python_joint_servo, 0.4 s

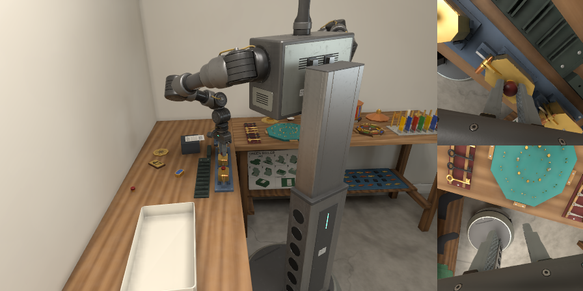R joints 105 50 -118 121 -71 0 -21, 440 -341 283, 0 0 -100, -1 -100 0, 40. L joints 72 21 -113 105 -66 -24 84, 398 153 85, 0 0 -100, 100 2 0, 21. Torso joints 902. Base. Camera -741 802 762, 79 -43 -43, -50 -87 -4
right.servo_j([1.839, 0.875, -2.059, 2.105, -1.244, 0.005, -0.374])
right.gripper.move(0.040)
left.servo_j([1.259, 0.366, -1.969, 1.840, -1.144, -0.413, 1.464])
left.gripper.move(0.021)
torso.move(0.902)
base.move(0.000, 0.000, 0.000)

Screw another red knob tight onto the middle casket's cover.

right.servo_j([1.841, 0.874, -2.058, 2.104, -1.245, 0.009, -0.374])
left.servo_j([1.333, 0.329, -2.095, 1.848, -1.039, -0.372, 0.529])
left.gripper.move(0.017)
torso.move(0.901)
